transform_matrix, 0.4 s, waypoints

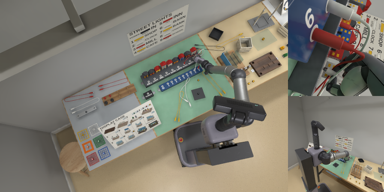R 683 -100 62, 84 -21 -50, 35 91 20, 0, tips 14 29 90, 16 46 91, 5 38 52, -8 37 47. Base. Camera -34 352 1687, 28 3 -96, -21 -97 -9
matrix: -0.411 0.352 0.841 0.683 0.347 0.913 -0.213 -0.100 -0.843 0.204 -0.497 0.062; gripper: 0.000; thumb: 0.014 0.029 0.090; index: 0.016 0.046 0.091; middle: 0.005 0.038 0.052; ring: -0.008 0.037 0.047
base: 0.000 0.000 0.000

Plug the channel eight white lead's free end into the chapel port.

matrix: -0.414 0.352 0.839 0.681 0.345 0.914 -0.213 -0.097 -0.842 0.201 -0.500 0.052; thumb: 0.018 0.050 0.077; index: 0.020 0.027 0.077; ring: -0.008 0.036 0.047
base: 0.000 0.000 -0.001
